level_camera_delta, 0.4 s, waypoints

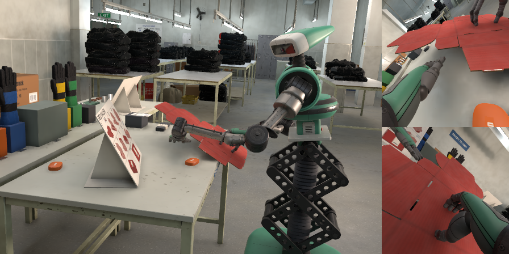R 216 515 1932, -49 87 9, -84 -49 21, 59, tips 15 10 125, 21 84 125, 4 85 125, -12 85 122, -28 87 109. L -23 515 1743, -1 97 22, 3 22 -97, 28, tips 54 -104 74, 27 -141 101, 4 -154 102, -17 -142 102, -39 -120 89. Base. Camera 1305, 1 21 98, 100 -5 0

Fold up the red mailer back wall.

R496513500501499501503t499498500i500500501m501501502r500500500l500500500 L512520563504500500501t501500500i500498497m500500500r500497496l500498498 B500500500
